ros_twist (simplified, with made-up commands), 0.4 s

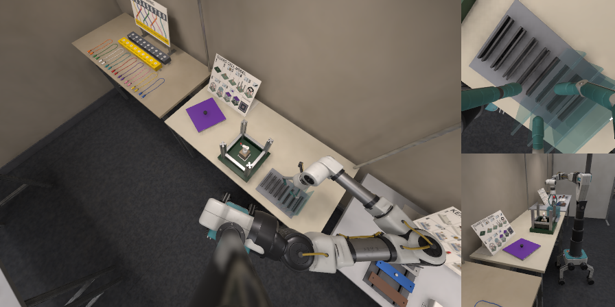R 314 -231 1038, 0 1 -100, -13 -99 -1, 47, tips 0 -30 199, 25 15 200, -26 15 199. Base. Head 24 69. Camera 26 13 1992, 33 15 -93, 40 -92 -1

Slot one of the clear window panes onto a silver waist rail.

twist: {linear: {x: -0.016, y: -0.029, z: -0.025}, angular: {x: -0.01, y: -0.01, z: -0.24}}
gripper: {position: 0.047}
thumb: {thumb_x: 0.000, thumb_y: 0.000, thumb_z: 0.000}
index: {index_x: 0.000, index_y: 0.000, index_z: 0.000}
middle: {middle_x: 0.000, middle_y: 0.000, middle_z: 0.000}
cmd_vel: {linear: {x: 0.000, y: 0.000}, angular: {z: 0.000}}
head: {pan: 0.00, tilt: 0.00}
